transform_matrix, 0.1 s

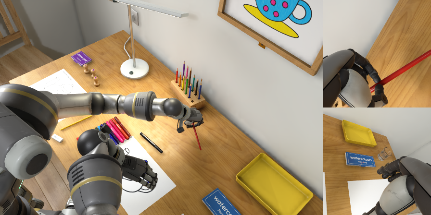R 490 88 293, 0 0 -100, 100 0 0, 81, tips 13 -10 103, 18 89 104, 3 90 105, -11 90 102, -24 88 86. L 657 464 50, -1 12 -99, -91 -41 -4, 0, tips 15 -29 90, 16 -45 92, 5 -38 53, -9 -35 48, -18 -35 43. Camera 604 -292 1089, -7 63 -77, 99 12 0
right matrix: 0.000 1.000 0.000 0.490 1.000 0.000 0.000 0.088 0.000 0.000 -1.000 0.293; gripper: 0.081; thumb: 0.013 -0.010 0.103; index: 0.018 0.089 0.104; middle: 0.003 0.090 0.105; ring: -0.011 0.090 0.102; little: -0.024 0.088 0.086
left matrix: 0.407 -0.913 -0.007 0.657 -0.906 -0.405 0.124 0.464 -0.116 -0.044 -0.992 0.050; gripper: 0.000; thumb: 0.015 -0.029 0.090; index: 0.016 -0.045 0.092; middle: 0.005 -0.038 0.053; ring: -0.009 -0.035 0.048; little: -0.018 -0.035 0.043

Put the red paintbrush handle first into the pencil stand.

left matrix: 0.342 -0.940 -0.005 0.657 -0.893 -0.326 0.311 0.482 -0.294 -0.101 -0.950 0.086; thumb: 0.016 -0.033 0.088; index: 0.017 -0.041 0.089
